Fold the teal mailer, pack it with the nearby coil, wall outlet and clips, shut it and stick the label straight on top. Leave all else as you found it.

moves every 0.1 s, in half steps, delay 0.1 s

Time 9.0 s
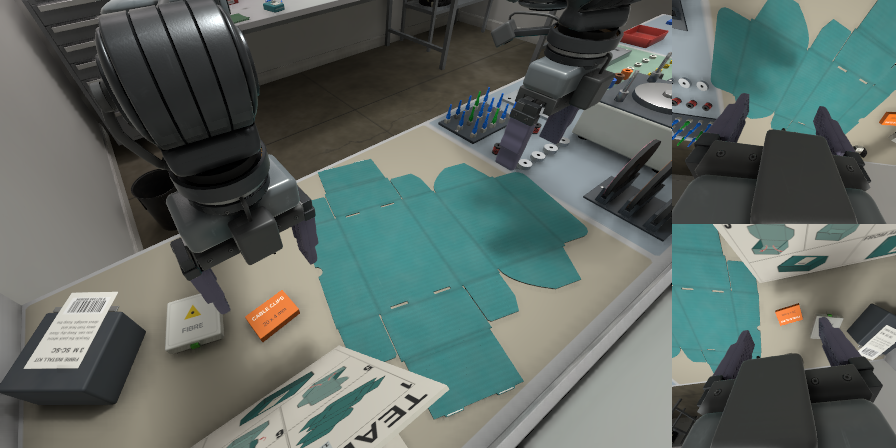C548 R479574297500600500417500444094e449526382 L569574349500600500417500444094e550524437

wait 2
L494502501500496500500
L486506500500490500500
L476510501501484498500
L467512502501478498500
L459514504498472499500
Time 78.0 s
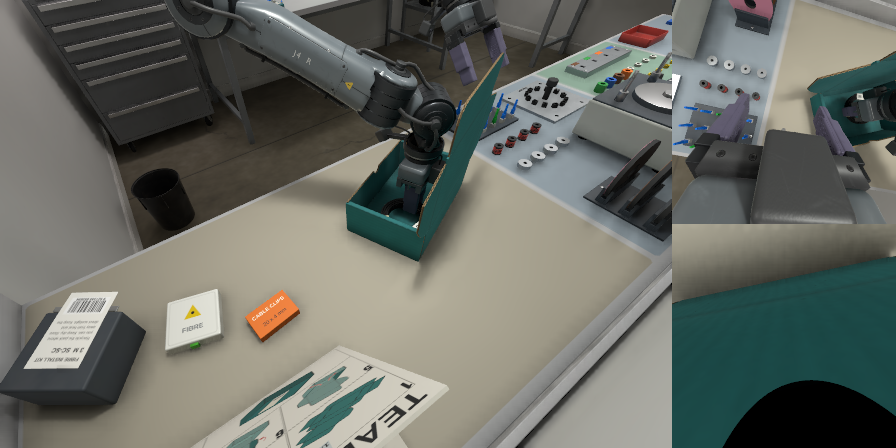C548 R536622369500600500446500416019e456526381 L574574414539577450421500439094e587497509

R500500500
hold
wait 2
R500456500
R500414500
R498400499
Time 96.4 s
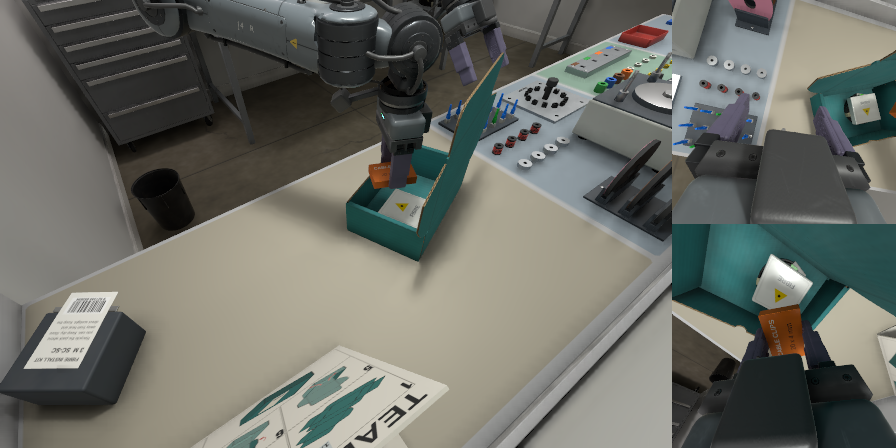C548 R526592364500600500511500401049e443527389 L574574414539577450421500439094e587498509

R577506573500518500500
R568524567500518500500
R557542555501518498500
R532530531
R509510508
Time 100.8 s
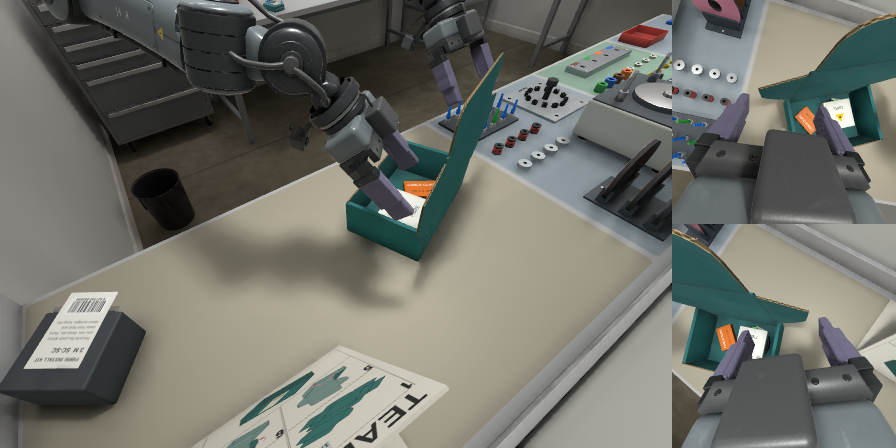C548 R523575333563577486478500402094e413521383 L562574395539577450421500439094e570515496

R504506501 L502504497
R526532498 L513530480
R545552497 L524552461
R541536503 L516536462
R518510512 L493510478
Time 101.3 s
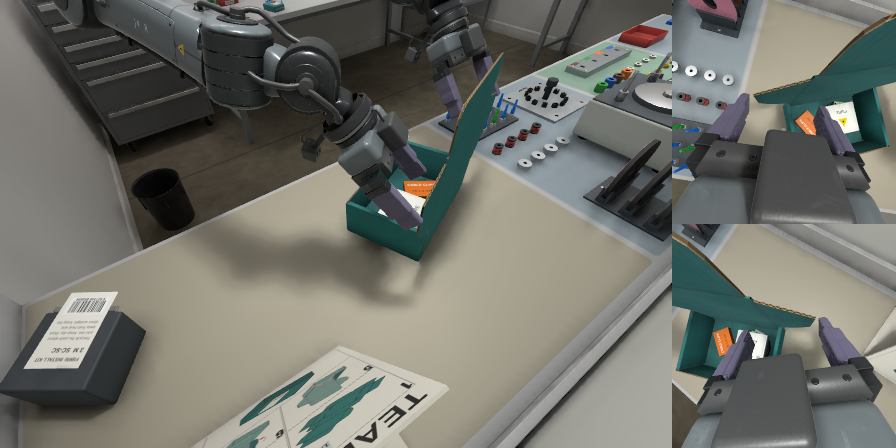C548 R530583333563577486478500402094e420523383 L566581389540577450421501439094e571516491

R499502519 L479502491
R498502525 L477500492
R497500529 L474500492499504502500
R493502532 L468500493
R487504530 L468504501501504503500
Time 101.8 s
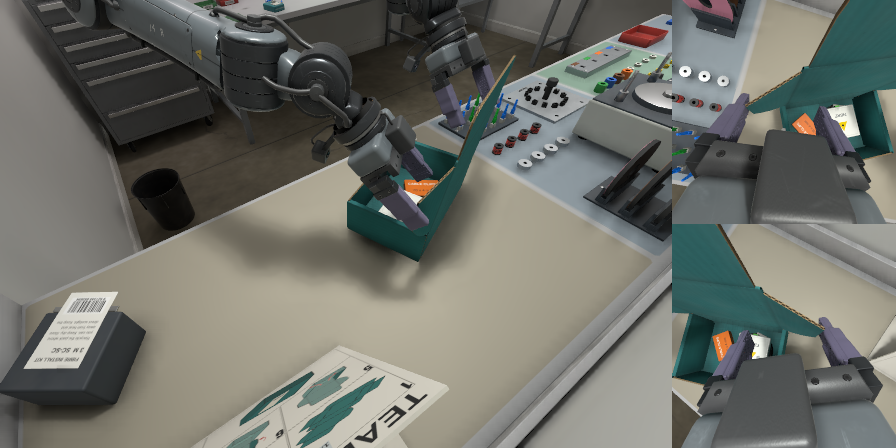C548 R529583336562577485477500403094e417523386 L562581388540577450421501438094e567518489

R484502531502498501482 L467504502502502504482
R487502527500506500500 L471504504508494510500
R488502521501512498462 L475502505514486514462e472516477
R492502519503518499500 L480500501518482517500e464520464
R498500518502520501460 L481500497518480519460e443520462
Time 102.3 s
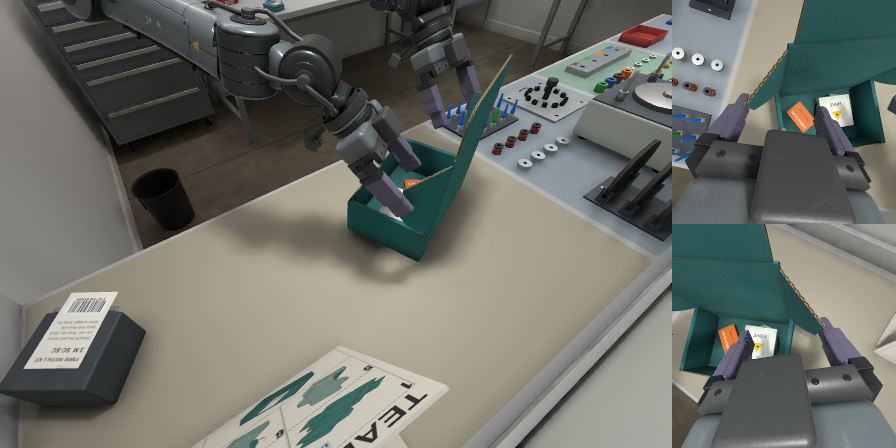C548 R525583342562576481470500405081e413521393 L555582389538583459426501433087e559522484

R499500519500522500462 L483500496517478518460e426518463
R502502516500522500460 L484500494515478517460e420516458
R502502511500520500471 L490500493513480516465e413510461
R504500505500518500469 L495500497510482514463e396500469
R500500500500514500500 L498500503506486509500e417494483
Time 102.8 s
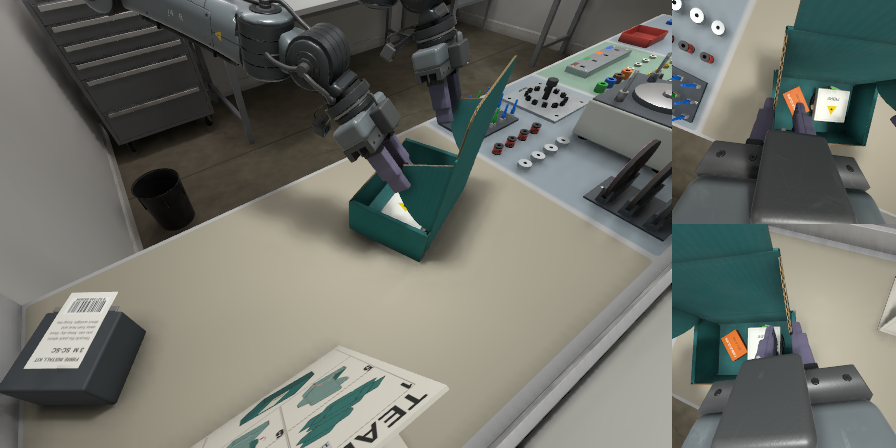C548 R525583345556576469452500412010e415521402 L552582388530593478441500419015e536525475

R497500498502510501500 L503500509503490502500e456494494
R498500499 Le483496501
hold
R500500500500500500500
hold
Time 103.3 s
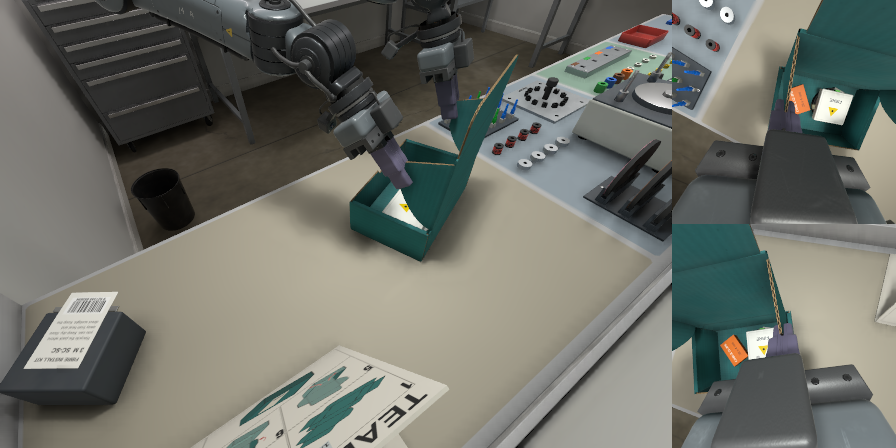C548 R525583344554577466446500416002e416521403 L552582389529594482447501415002e530524474

hold
R491510506493500488500 L489514505492502490500e487490534
R485520512484500477500 L481524511484502477500e473482559
R478526519482500473500 L473530518482502473500e468478558
R483526515483498474500 L478532514482502476500e471478543
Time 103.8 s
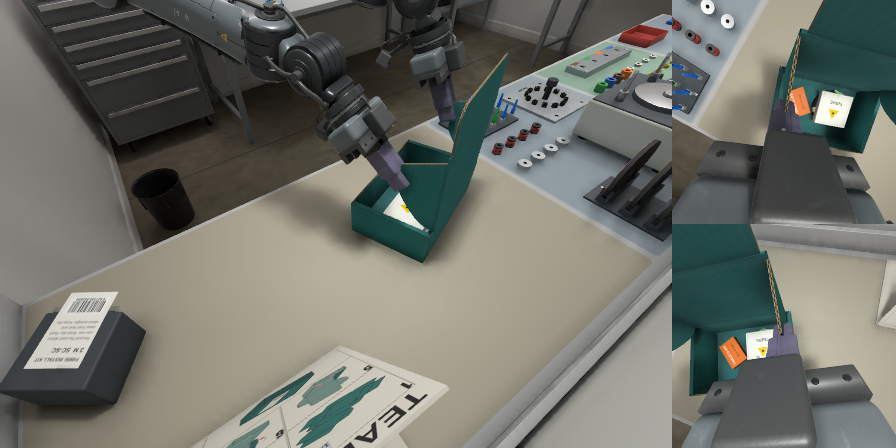C548 R523586346563566459445500416002e411519406 L550584390541588475447500415002e525521483

R485528512484498477500 L482532509484502477500e484486528
R488528511484498477500 L482532509484502477500
R488530511484498477500 L484534509484502477500
R489530509484498477500 L487536508484502477500
R492532509484500477500 L488536507484502477500
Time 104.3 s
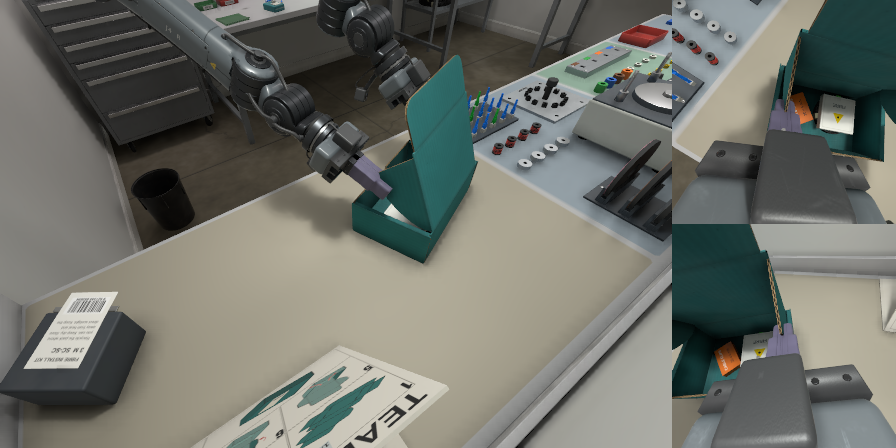C548 R519592348577538449446499416002e411518407 L546592393562568460447499415002e522519486

R493532507484500477500 L489536505485502476500
R497532505484498477500 L492536504485500476500e472502460
R497530505486498478500 L493534503486500478514e465500455
R499520504493498488500 L494522501493502488500e477498470
hold
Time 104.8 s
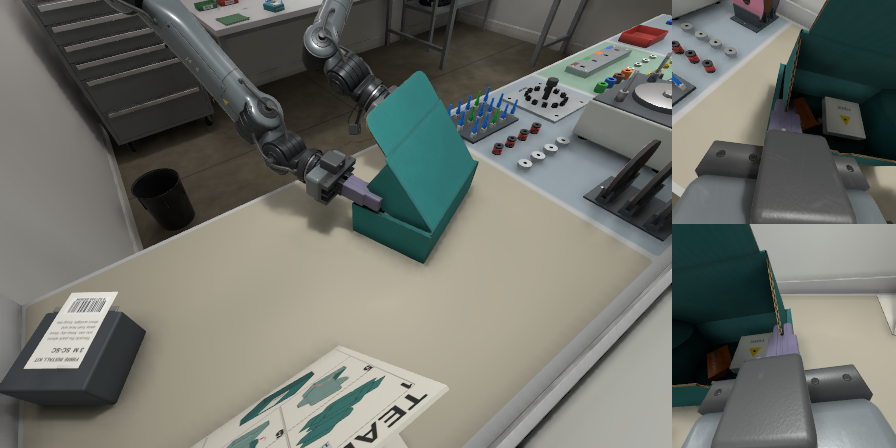C548 R516600350583509445445498416002e422523404 L544600395575543450446498416002e515519476

hold
L497504501502500504500
R499504502501500503500 L501504506
hold
hold
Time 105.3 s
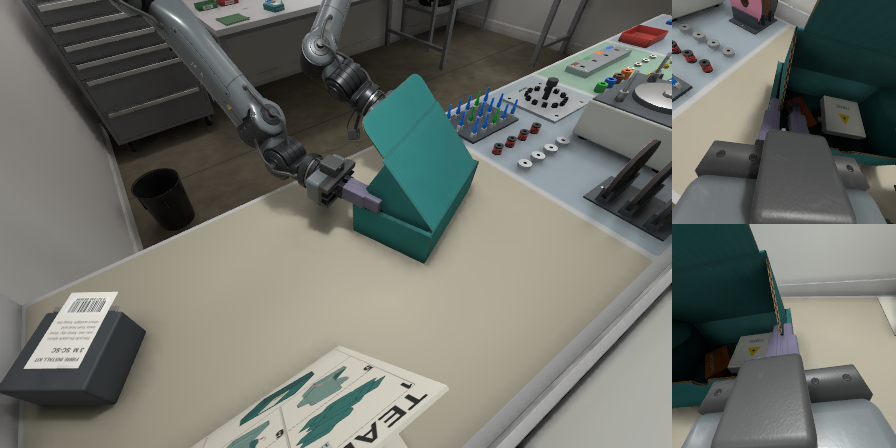C548 R517600350583509445445498416002e422523404 L543601394575544450446497416016e515519476

L496500509
L466482530
L441464549502502501500
L473460552506514502500e510474586
L526464548510528499500e560478615
L553462547510534499500
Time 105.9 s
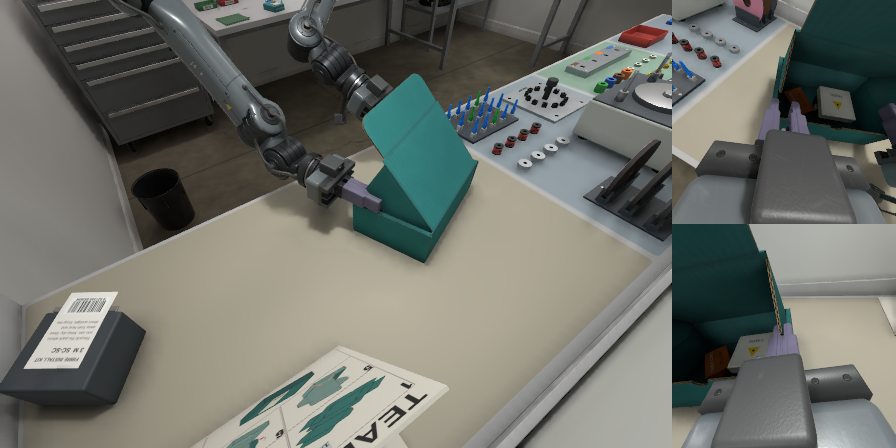C548 R516600350583510446446498416002e422523404 L537594403571547447440500420016e518514494

L550458540511534502500
L547452531512534501500
L540444522512534501500
L532436509511534502500
L523432494511534502500
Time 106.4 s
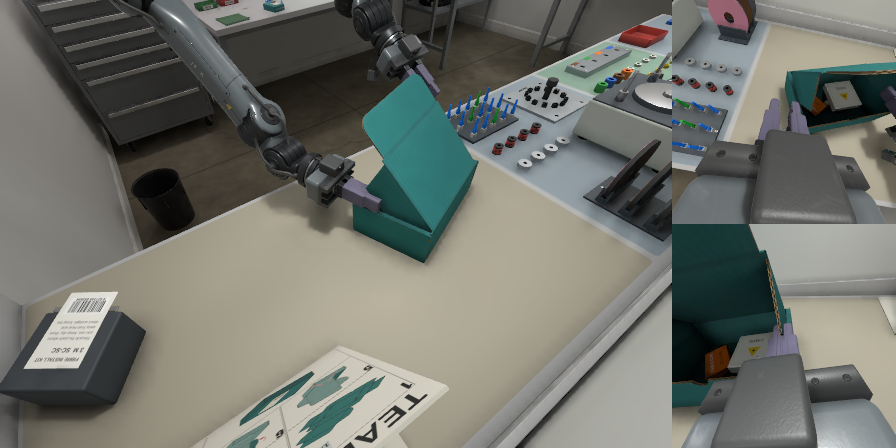C548 R517600350583510445445498416002e422523404 L549580413550554432417507445016e548504517

L513430480511534502500
L506434470511532502540
L499440461511532502540
L493448450511534502540
L485464440509534501540
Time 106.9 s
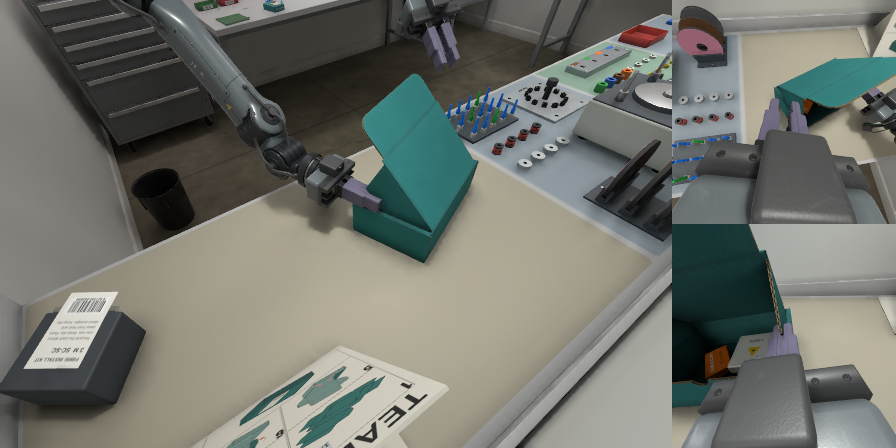C548 R517600350583510445445498416002e422523404 L551562405525563427404509475020e569497519

L477480434509534501540
R500504500 L473492432511534502540
L472500431513534502538
L471506432512534503500
L471508432511534502500
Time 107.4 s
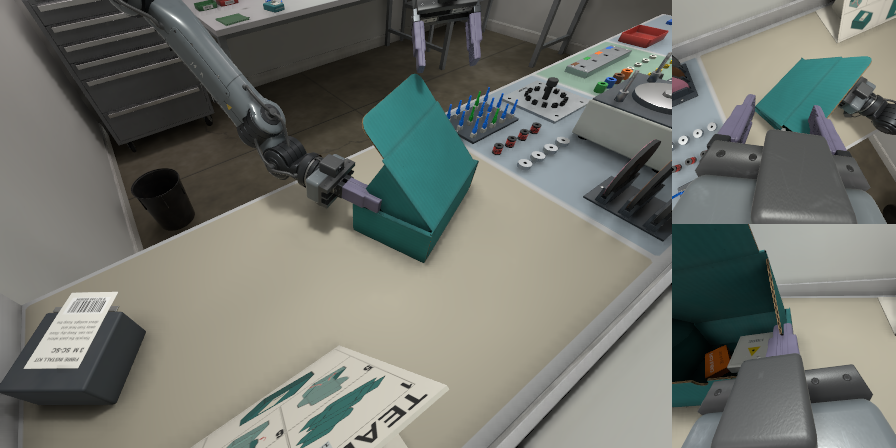C548 R517600350583510445445498416002e422523404 L544558386500571430401509508092e580505504

L471508432511534502500
L469508431512534503500
L471510432512534503500
L471510432512532503500
L469508431514532504500
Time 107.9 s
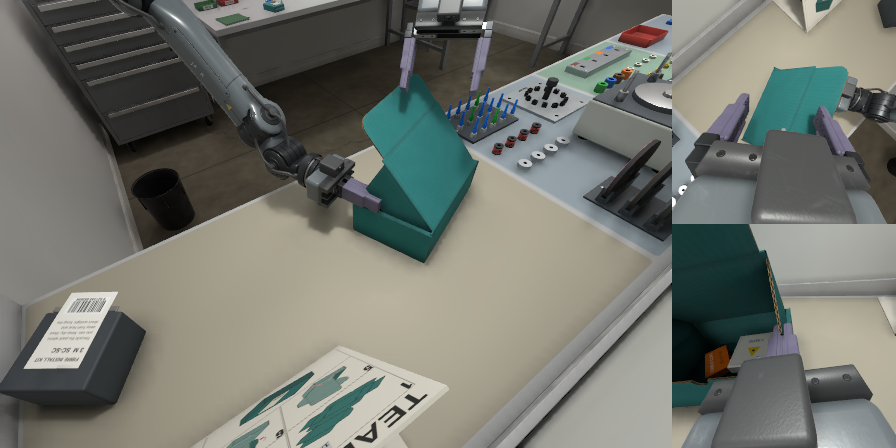C548 R517600350583509445445498416002e422523404 L536561368479578441409505540094e585515477

L470506437512532503500
L482504462508520503500
L494502491504508501500
hold
hold
